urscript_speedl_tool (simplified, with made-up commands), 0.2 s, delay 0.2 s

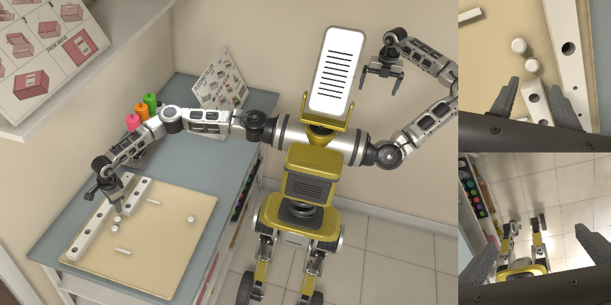R 577 834 1212, 0 100 0, 95 0 -30, 110. L -401 1152 891, 1 100 0, -66 1 75, 44. Base. Camera 1250, 1 70 72, 100 -2 0

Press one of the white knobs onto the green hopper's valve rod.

right: speedl(in_tool([0.000, 0.000, 0.000, 0.00, 0.00, 0.00]), a=5)
right: rq_move(0)
left: speedl(in_tool([0.005, -0.005, 0.010, 0.00, 0.00, 0.00]), a=5)
left: rq_move(152)
set_base([0.000, 0.000, 0.00])
